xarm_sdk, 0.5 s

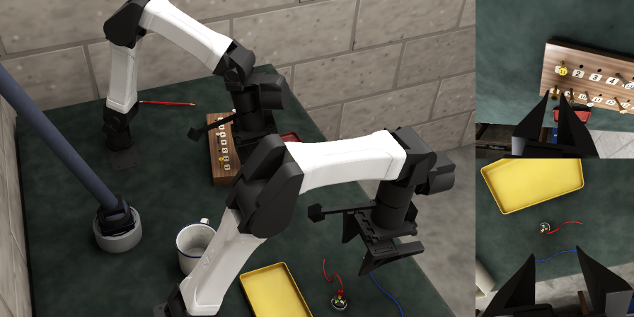R 398 -296 917, -6 -1 -100, 9 100 -2, 75. L 316 79 861, 21 -8 -98, 24 97 -3, 22. Camera -10 -807 1742, 24 69 -68, 94 -34 0
right.set_servo_cartesian([398.3, -296.0, 916.8, -179.1, -3.2, 174.6])
right.set_gripper_position(850)
left.set_servo_cartesian([316.1, 79.4, 861.1, -178.0, 12.7, 166.6])
left.set_gripper_position(246)

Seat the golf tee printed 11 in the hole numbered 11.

right.set_servo_cartesian([398.3, -295.9, 916.8, -179.1, -3.2, 174.6])
left.set_servo_cartesian([315.3, 79.7, 877.1, -178.3, 12.0, 166.6])
